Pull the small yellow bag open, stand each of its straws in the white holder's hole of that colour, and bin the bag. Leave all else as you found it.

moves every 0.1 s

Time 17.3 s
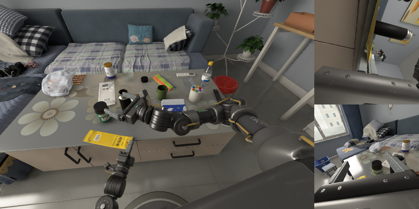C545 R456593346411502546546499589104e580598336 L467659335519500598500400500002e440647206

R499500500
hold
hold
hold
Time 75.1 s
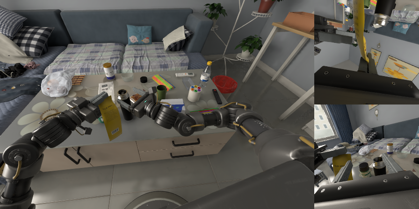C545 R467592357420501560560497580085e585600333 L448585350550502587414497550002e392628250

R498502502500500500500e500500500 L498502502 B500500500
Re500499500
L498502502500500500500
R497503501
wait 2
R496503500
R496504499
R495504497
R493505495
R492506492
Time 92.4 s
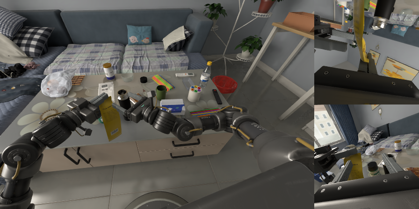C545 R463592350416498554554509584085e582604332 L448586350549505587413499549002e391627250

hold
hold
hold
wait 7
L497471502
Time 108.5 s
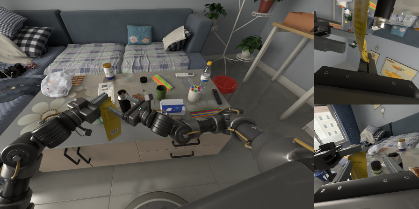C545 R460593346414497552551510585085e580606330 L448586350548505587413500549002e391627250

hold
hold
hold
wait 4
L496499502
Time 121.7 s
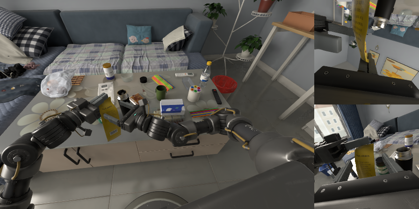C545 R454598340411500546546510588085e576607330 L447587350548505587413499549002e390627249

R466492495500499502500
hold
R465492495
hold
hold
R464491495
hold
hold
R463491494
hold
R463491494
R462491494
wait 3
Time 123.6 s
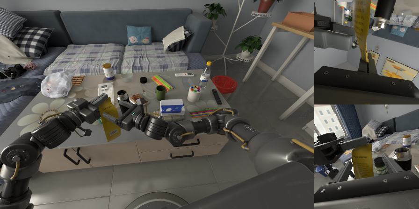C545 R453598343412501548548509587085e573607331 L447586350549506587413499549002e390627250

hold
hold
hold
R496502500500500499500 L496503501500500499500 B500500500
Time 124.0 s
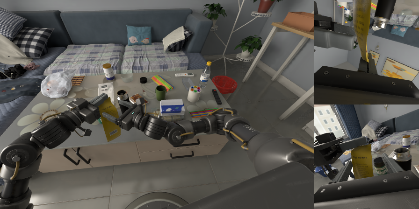C545 R452598344413501549549509587085e573607331 L447586350549505587413499549002e389627250

hold
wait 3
R494502494499498500500
R492501487499496501500
R489500482499494502500 L495504501
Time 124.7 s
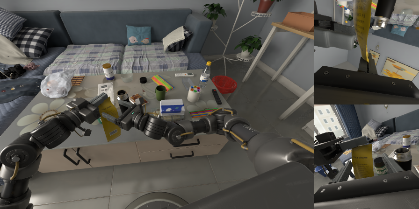C545 R452598343412501548548508587085e573607331 L447586350549505587413499549002e390627250

R487500478498493502500
R487501478498493502500
hold
R489502482
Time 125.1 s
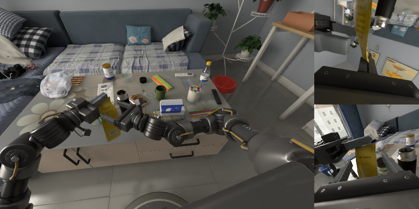C545 R451597340411500545545511589085e573607331 L447585350549505587413499549002e389627250

hold
R492504489500497499500
hold
R493504494
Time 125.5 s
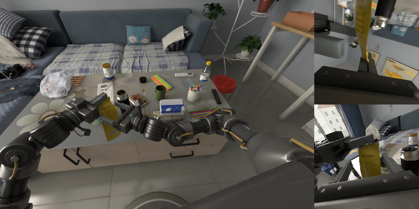C545 R450597338410500543543511590085e572607331 L447585349549505587413499549002e389627250

hold
hold
hold
hold
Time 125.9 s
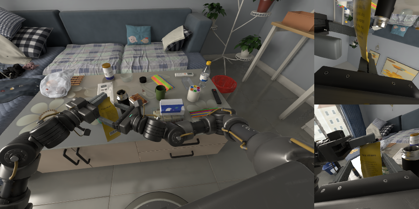C545 R450597337409500542542511590085e572607331 L447585349548505587413499549002e389627250

hold
hold
hold
hold
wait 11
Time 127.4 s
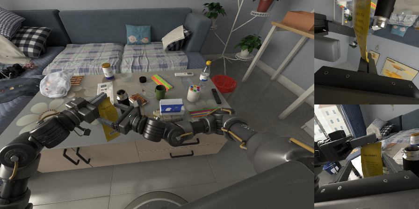C545 R449597336409500542541511590085e572607331 L447586349548505587412499548002e389627250

hold
hold
hold
hold
L497504500
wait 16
R497503500
hold
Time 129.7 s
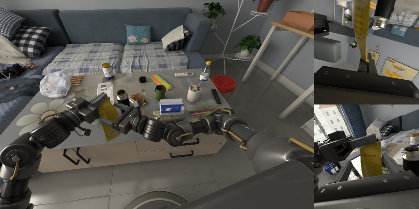C545 R449598337409500542541511590085e572607330 L447586350548505587413499548002e390627249

R497504501
R497505501
hold
hold
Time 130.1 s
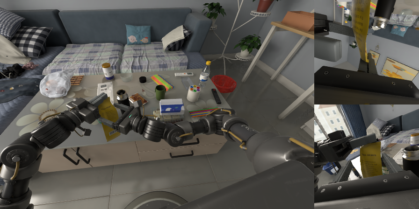C545 R449598337409500542541511590085e572608330 L447587350548505587413499548002e390627249

hold
hold
R494502502
R491500503
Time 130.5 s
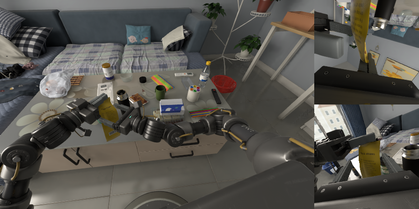C545 R449600338409501542542510590085e572608330 L447587350548505587413499548002e390627249

R491499503
R493493501
hold
hold
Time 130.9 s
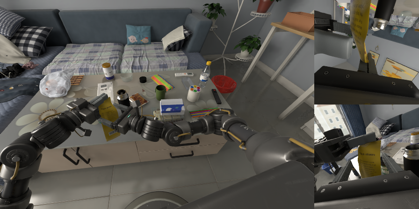C545 R448599338409501542542510590085e572607331 L448587350549506587413500549002e391627250

hold
R498498501
hold
hold
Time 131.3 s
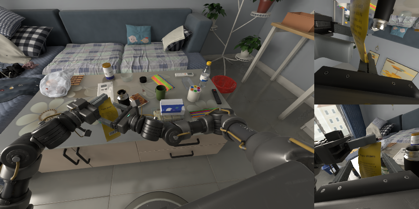C545 R448599338409501542542510590085e572607331 L448587349549506587413500549002e391627249

R499500500
hold
R498500500
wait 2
R498500500
hold
R498500500
hold
R498500500
hold
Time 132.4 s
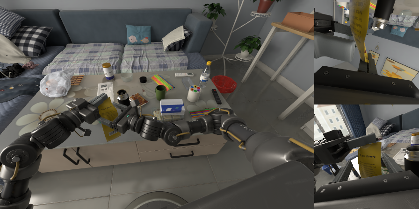C545 R447599339409501542542510590085e571607331 L447587350548505587413500549002e391627249

R498500500
hold
R498500501
hold
R498500501
hold
R498500501
hold
R498499501
R498499501
R497499501
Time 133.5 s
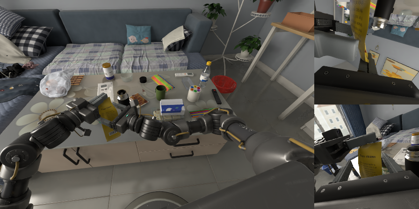C545 R446599339409501542542510590085e570607331 L447587350548505587413499549002e391627249

hold
R497499501
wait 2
R498499501
hold
R497500500 L499501500
R497500500
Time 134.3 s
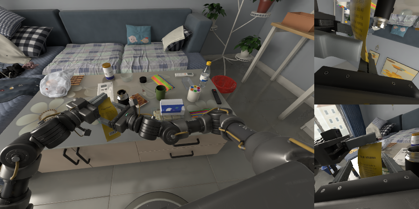C545 R446599339409501542542510590085e569607331 L447586350549505587413499549002e391627250

R497500500
hold
R497500500
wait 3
R498501499
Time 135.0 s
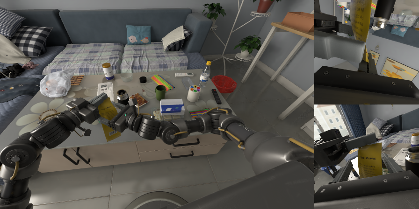C545 R445599340409501542542510590085e569607331 L447586350549505587413499549002e391627250

hold
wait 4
R500502499
hold
hold
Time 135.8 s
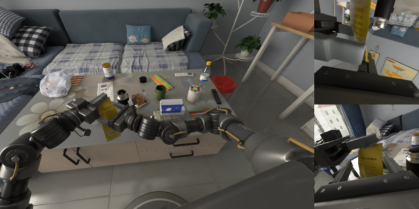C545 R445599339409500542542510590085e568607331 L447587350548505587413499549002e391627249

R500502500
L499501500
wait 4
R501500501e502496503
R502500501
hold
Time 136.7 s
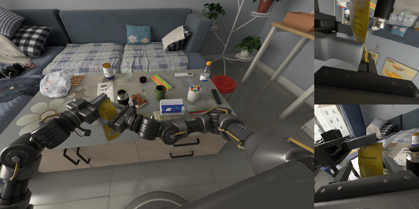C545 R445599339409501542542511590085e569607331 L447587349548505587413499548002e391627249

hold
R501498502
hold
hold
R499497506500501500500
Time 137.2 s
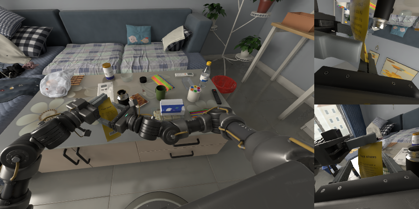C545 R445599339409501542541510590085e569606332 L447587349548505587413500548002e391627249

R497497508500502501500 L500499501
R496497509
R496499504500501500500
R496500503500501500500
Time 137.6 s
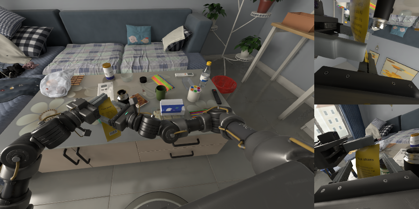C545 R445599342410501543543511590085e569606332 L447587350548505587412500548002e391627249

hold
R496499501
R496500500 L499500500
R497500500
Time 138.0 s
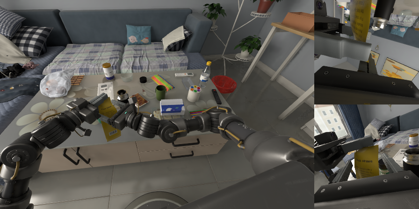C545 R445599343410501544544510589085e568606332 L448587350548505587413499549002e391627250

R497500499500500500500
R498501500
R498501501 L498501500
hold
R498501501
R498501501
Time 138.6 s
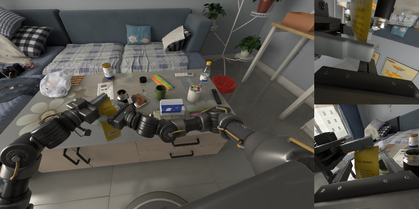C545 R444598343410500545544510589085e567606332 L447586350549505587413499549002e391627250

R498501502
R498501502500501500500
hold
hold
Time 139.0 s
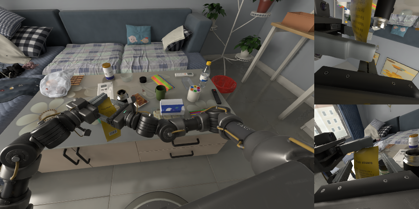C545 R444598344411500545545510589085e567606332 L447587350549505587413499549002e391627249

hold
hold
hold
hold
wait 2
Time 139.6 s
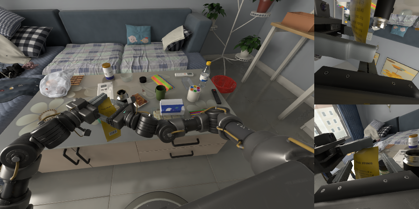C545 R443598343411500545545510589085e567606332 L447587350548505587413499548002e391627249

hold
R500502500
hold
hold
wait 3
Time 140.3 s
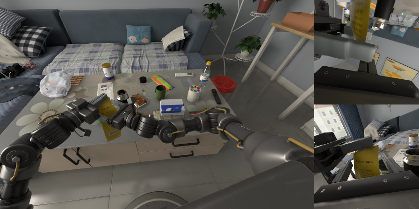C545 R444599343411500545545510589085e567606332 L447587350548505587413500548002e391627249

hold
hold
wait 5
R499497500
R499496500
